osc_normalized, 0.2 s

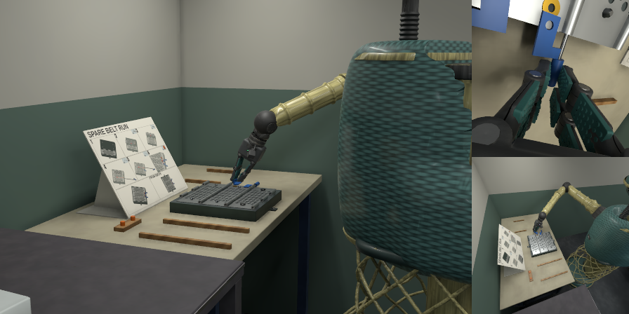R 770 -219 904, 43 15 -89, 84 31 45, 12. Base. Camera -523 1285 1348, 64 -74 -18, -76 -66 0

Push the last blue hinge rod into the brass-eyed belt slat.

[-0.025, 0.064, -0.005, 0.000, 0.000, 0.000, 1.00, 0.000, 0.000, 0.000]
